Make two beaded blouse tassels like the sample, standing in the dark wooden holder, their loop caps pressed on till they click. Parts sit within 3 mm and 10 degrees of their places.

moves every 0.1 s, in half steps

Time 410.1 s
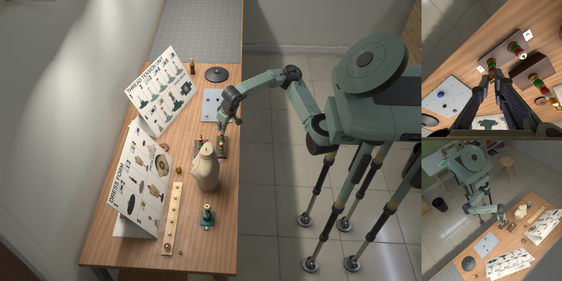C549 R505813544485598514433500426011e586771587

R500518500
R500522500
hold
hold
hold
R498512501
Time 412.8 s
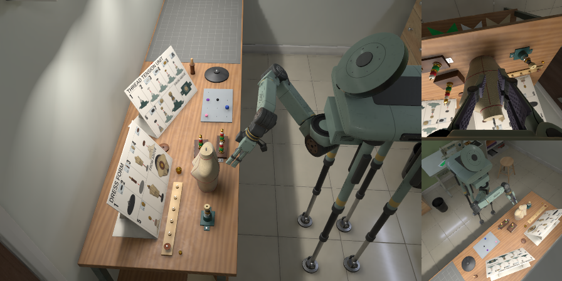C549 R513792476452587488485479404024e562758570

R457490393495480504500e408518428
R451500393495482504500e421510425
R447506396495486504500
R442514400494488505500
R440522404493490503500
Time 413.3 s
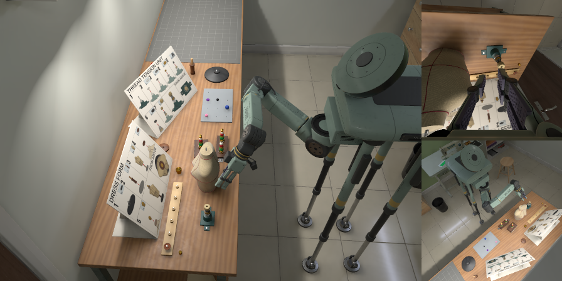C549 R500792449453585478500475403024e542759550

R438530408494492502500
R435536411497494500500
R435540414503496495500
R435546416510498490500
R436548421514500486500
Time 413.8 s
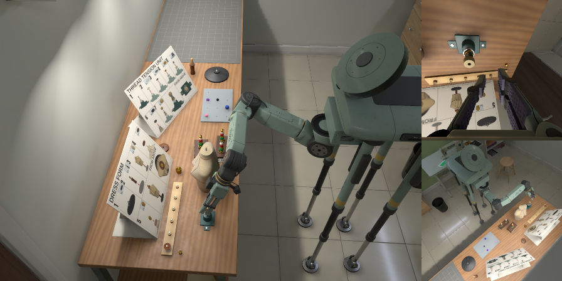C549 R484801426458588478503477403024e530762526

R434552422517500483500
R433556423520502481500
R435560426520502481500
R440562433519502482500
R449558443516502487500
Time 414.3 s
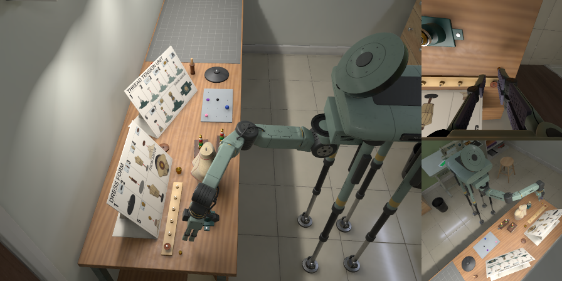C549 R467816406474596494500494400024e526770488

R461550462511502491500
R474542477509502495500
R482530491
R489520496501500502500
R491510502
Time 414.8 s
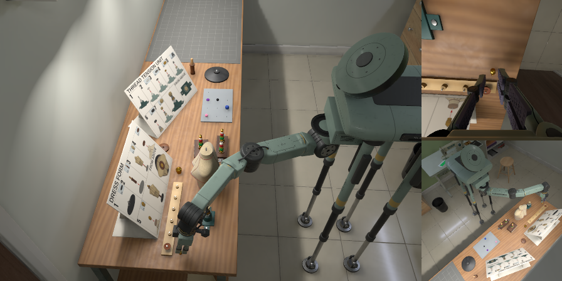C549 R461825400479598500499500400024e530776469

R494506502
hold
R498502501
hold
hold
R497520497
